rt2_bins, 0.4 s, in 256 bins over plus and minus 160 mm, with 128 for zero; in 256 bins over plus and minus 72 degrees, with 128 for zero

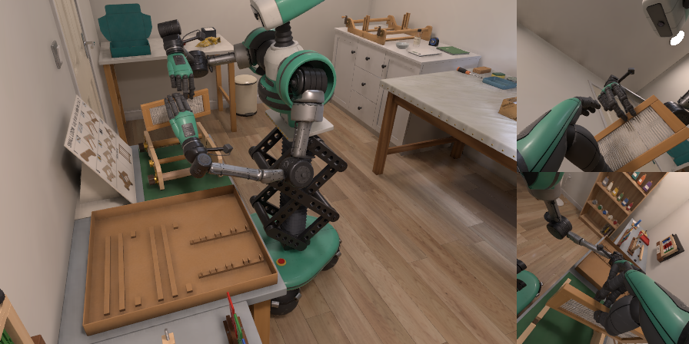R 420 47 301, 2 -5 -100, -10 99 -6, 6, tips 14 34 124, 26 53 126, 3 55 125, -10 43 56, -22 42 51. L 457 126 265, 14 -98 -12, -6 11 -99, 96, tips 15 19 119, 21 -112 120, 4 -113 121, -12 -114 118, -28 -111 97. Base. Camera 565 1252 750, -27 -80 -54, -95 32 0

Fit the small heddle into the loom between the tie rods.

0 126 107 103 135 126 121 255 128 128 128 128 128 128 128 128 128 128 128 128 128 128 128 110 153 130 154 134 138 0 128 128 128 128 128 128 128 128 128 128 128 128 128 128 128 128 128 128
